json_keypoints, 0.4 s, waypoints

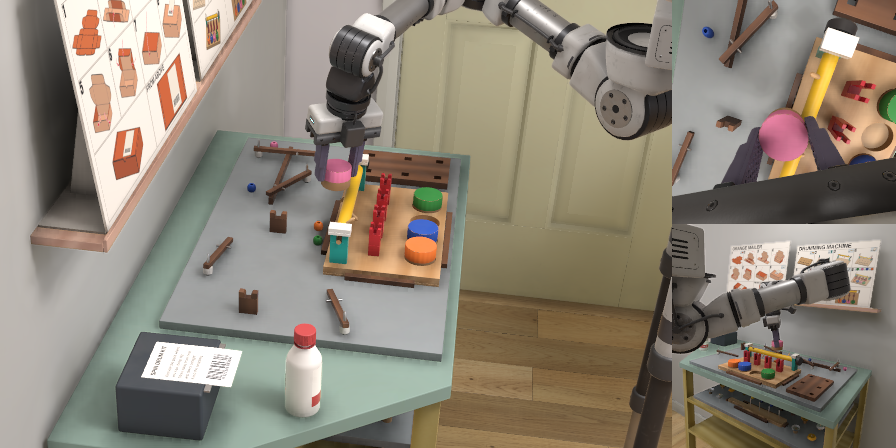R 686 153 117, 13 -13 -98, -76 -65 -2, 46. Base. Camera 226 1707 953, 24 -83 -50, -95 -31 4
{"arm": {"points": [669.8, 168.7, 235.4, 710.7, 174.9, 118.0, 660.5, 131.5, 117.0]}, "base": [0.0, 0.0, 0.000]}

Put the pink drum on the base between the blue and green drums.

{"arm": {"points": [556.0, 140.1, 230.4, 593.9, 135.5, 112.6, 540.1, 107.1, 112.1]}}
